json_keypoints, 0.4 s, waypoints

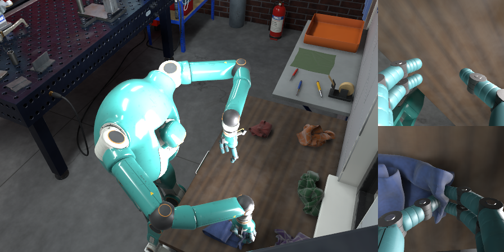R 542 -193 810, 6 0 -100, 100 0 6, 0, tips 0 -8 142, 12 8 145, -12 9 145. L 367 106 925, 0 0 -100, 76 -65 0, 49, tips 0 34 145, 12 -33 147, -12 -33 147. Base. Camera 658 -836 2078, -33 63 -70, 91 42 -4
{"right": {"points": [535.2, -192.7, 930.1, 532.5, -193.2, 809.7, 552.5, -193.2, 810.9], "thumb": [0.0, -8.0, 142.4], "index": [11.5, 8.5, 144.7], "middle": [-11.5, 8.8, 144.9]}, "left": {"points": [366.6, 105.7, 1045.4, 393.1, 83.6, 925.4, 340.2, 128.5, 925.5], "thumb": [0.0, 33.6, 145.3], "index": [11.5, -33.0, 146.8], "middle": [-11.5, -32.9, 146.6]}, "base": [0.0, 0.0, 0.000]}

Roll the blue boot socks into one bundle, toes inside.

{"right": {"points": [518.8, -192.2, 948.2, 525.4, -192.7, 828.0, 545.2, -192.7, 830.7], "thumb": [0.0, 8.7, 133.4], "index": [11.5, -5.3, 138.4], "middle": [-11.5, -5.5, 138.6]}, "left": {"points": [366.8, 105.5, 1045.2, 393.5, 83.2, 925.1, 340.1, 128.5, 925.2], "thumb": [0.0, 33.8, 145.4], "index": [11.5, -32.5, 146.8], "middle": [-11.5, -33.4, 146.7]}, "base": [0.0, 0.1, 0.000]}
